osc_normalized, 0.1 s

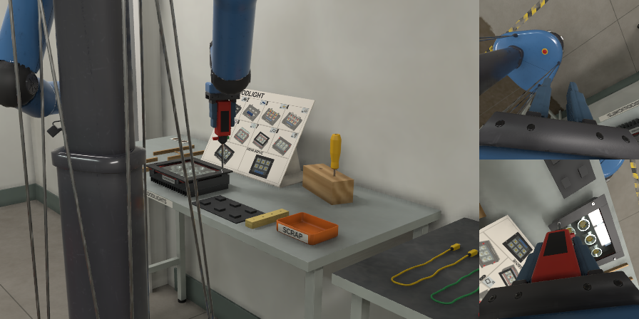R 547 10 213, 0 0 -100, -65 76 1, 46. L 170 230 116, 0 0 -100, 97 25 0, 28. Base. Camera -1061 -647 557, 91 34 -26, 35 -94 0

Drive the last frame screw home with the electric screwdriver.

[0.000, 0.000, -0.019, 0.000, 0.000, 0.000, 0.23, 0.000, 0.000, 0.000, 0.000, 0.000, 0.000, 0.39, 0.000, 0.000, 0.000]
